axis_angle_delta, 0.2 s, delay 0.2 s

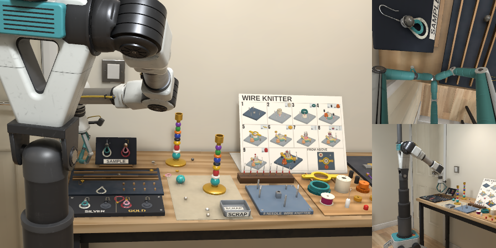R 532 108 3, 6 -1 -100, -99 12 -6, 7, tips 0 -10 167, 8 5 166, -9 5 166. Base. Camera -911 -409 720, 94 9 -33, 12 -99 7

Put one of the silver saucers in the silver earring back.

position: -13.1 2.0 0.9; rotation: -0.30 0.93 -0.21 0.2; gripper: 0.5; thumb: 0.0 0.1 -0.1; index: -0.2 -0.1 -0.1; middle: 0.1 -0.1 -0.1
base: 0.0 0.0 0.0
